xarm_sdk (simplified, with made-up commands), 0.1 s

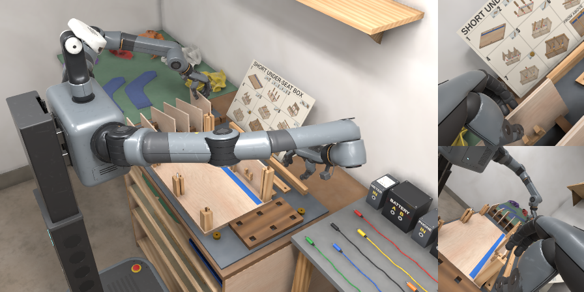R 546 -447 301, -5 31 -95, -17 93 31, 46, tips 17 16 123, 26 78 125, 6 78 125, -13 40 66. L 629 283 156, 0 0 -100, -99 14 0, 24, tips 17 -26 123, 25 -67 125, 6 -67 124, -14 -68 121. Base. Camera -204 -1165 1196, 42 66 -62, 84 -54 1
right.set_servo_cartesian([545.5, -447.2, 300.6, 161.8, 0.5, -170.0])
right.set_gripper_position(406)
right.move_thumb(17.2, 15.7, 123.3)
right.move_index(26.4, 77.8, 124.9)
right.move_middle(5.6, 78.1, 124.8)
right.move_ring(-13.1, 40.3, 66.5)
left.set_servo_cartesian([628.7, 283.1, 156.0, -179.7, -0.1, -98.1])
left.set_gripper_position(217)
left.move_thumb(16.7, -26.2, 123.3)
left.move_index(25.4, -67.2, 124.6)
left.move_middle(5.6, -67.1, 124.3)
left.move_ring(-14.4, -67.5, 120.7)
base.move(0.0, 0.0, 0.0)

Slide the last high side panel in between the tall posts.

right.set_servo_cartesian([545.4, -447.2, 300.6, 161.7, 0.6, -170.0])
right.set_gripper_position(405)
right.move_thumb(17.1, 15.9, 123.3)
right.move_index(26.6, 77.8, 124.9)
right.move_middle(5.6, 77.6, 124.8)
right.move_ring(-13.2, 40.3, 66.6)
left.set_servo_cartesian([628.9, 283.1, 146.8, -179.7, -0.1, -98.1])
left.set_gripper_position(216)
left.move_thumb(16.8, -26.3, 123.3)
left.move_index(25.5, -67.5, 124.6)
left.move_middle(5.6, -67.2, 124.3)
left.move_ring(-14.3, -66.8, 120.8)
